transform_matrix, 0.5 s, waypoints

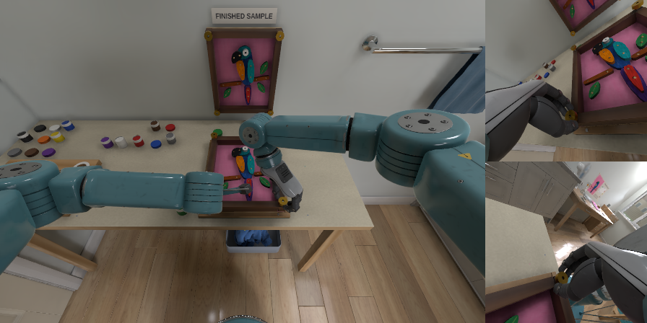R 451 -114 63, 0 0 -100, -77 -64 0, 21, tips 15 27 124, 24 63 125, 7 63 125. L 450 107 65, 0 0 -100, -87 -50 0, 19, tips 15 -30 125, 24 -64 125, 6 -63 125. Base. Head 0 49. Camera 164 0 554, 66 0 -75, 0 -100 0
right matrix: 0.643 -0.766 0.001 0.451 -0.766 -0.643 -0.004 -0.114 0.003 0.002 -1.000 0.063; gripper: 0.021; thumb: 0.015 0.027 0.124; index: 0.024 0.063 0.125; middle: 0.007 0.063 0.125
left matrix: 0.500 -0.866 0.001 0.450 -0.866 -0.500 0.004 0.107 -0.004 -0.003 -1.000 0.065; gripper: 0.019; thumb: 0.015 -0.030 0.125; index: 0.024 -0.064 0.125; middle: 0.006 -0.063 0.125
base: 0.000 0.000 0.000
head: 0.000 0.849

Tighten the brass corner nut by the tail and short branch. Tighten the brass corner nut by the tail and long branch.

right matrix: 0.338 -0.941 0.001 0.451 -0.941 -0.338 -0.004 -0.113 0.004 0.001 -1.000 0.063; gripper: 0.003; thumb: 0.016 0.043 0.121; index: 0.023 0.059 0.123; middle: 0.006 0.058 0.122
left matrix: 0.169 -0.986 0.000 0.451 -0.986 -0.169 -0.005 0.107 0.005 0.000 -1.000 0.064; gripper: 0.001; thumb: 0.016 -0.048 0.119; index: 0.023 -0.054 0.122; middle: 0.005 -0.054 0.122
head: -0.001 0.849
